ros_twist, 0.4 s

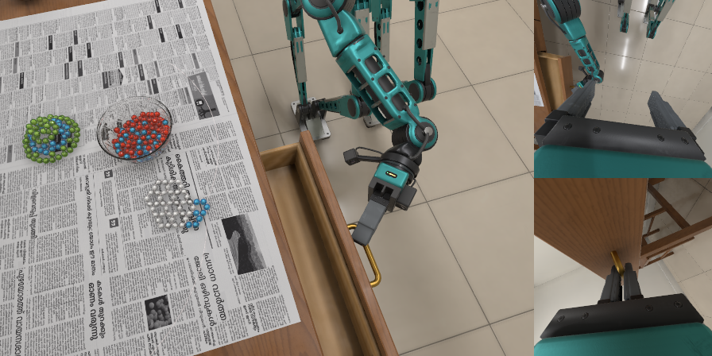R 652 -347 670, 67 -72 -20, 0 27 -96, 10. L 402 -80 1053, 0 0 -100, 0 100 0, 94. Camera 753 -544 1253, -40 11 -91, 28 96 0

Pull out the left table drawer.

right_twist: {linear: {x: 0.000, y: 0.203, z: 0.003}, angular: {x: 0.00, y: 0.00, z: 0.00}}
right_gripper: {position: 0.000}
left_twist: {linear: {x: 0.000, y: 0.000, z: 0.000}, angular: {x: 0.00, y: 0.00, z: 0.00}}
left_gripper: {position: 0.094}
